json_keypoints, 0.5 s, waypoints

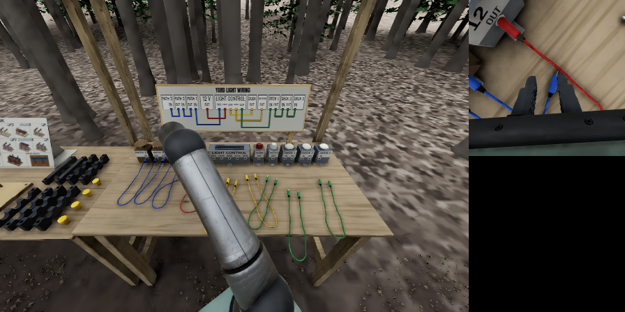R 686 -47 63, 6 -26 -96, -98 -20 0, 26. Head -33 39. Camera 5 103 665, 65 -42 -63, -54 -84 0
{"arm": {"points": [678.8, -15.8, 178.2, 708.6, -42.8, 62.8, 663.2, -52.2, 62.6]}, "head": [-0.572, 0.678]}

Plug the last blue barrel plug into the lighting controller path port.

{"arm": {"points": [680.0, -3.7, 176.5, 697.0, -38.0, 60.5, 651.4, -29.6, 60.5]}, "head": [-0.574, 0.678]}
